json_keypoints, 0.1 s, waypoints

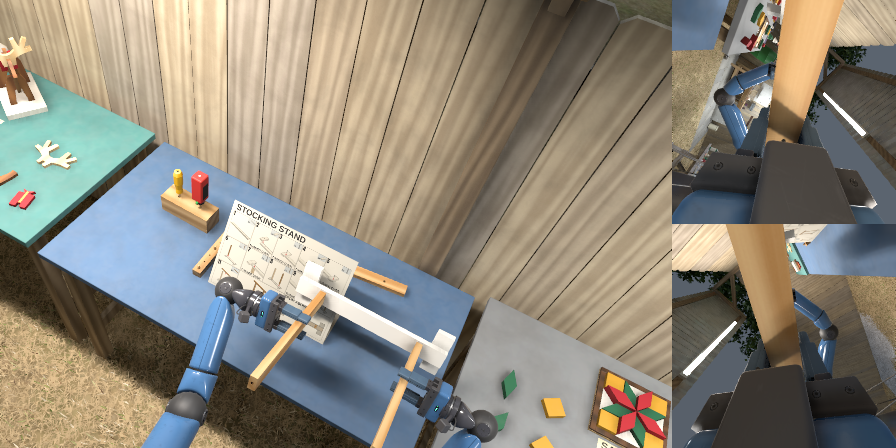R 582 -253 263, 22 98 0, -37 9 -92, 42. L 642 20 265, -19 -98 4, 39 -3 92, 42. Base. Camera -49 -55 1544, 64 5 -77, 25 -96 15
{"right": {"points": [555.6, -370.4, 262.5, 593.5, -256.0, 291.4, 570.3, -250.7, 234.2]}, "left": {"points": [664.5, 137.6, 260.1, 653.8, 18.8, 293.9, 629.6, 20.9, 237.0]}, "base": [0.0, 0.0, 0.000]}

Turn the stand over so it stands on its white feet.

{"right": {"points": [554.7, -370.2, 232.7, 601.8, -258.0, 248.9, 562.0, -248.7, 216.8]}, "left": {"points": [662.0, 138.1, 232.3, 662.2, 16.8, 251.2, 621.2, 23.0, 219.7]}, "base": [0.0, -0.2, 0.000]}
